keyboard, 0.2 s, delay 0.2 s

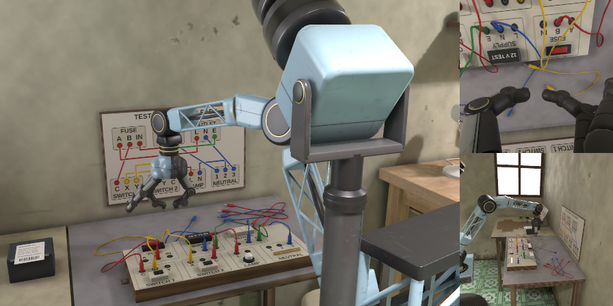R -194 557 1337, -3 100 -2, -98 -3 -21, 20, tips 0 -23 158, 30 125 157, 0 20 160, -30 122 159. Camera 1519, 0 27 96, 100 0 0

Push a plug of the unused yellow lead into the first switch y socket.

> a22 f10 w14 q14 x1 ring 0 -1 1
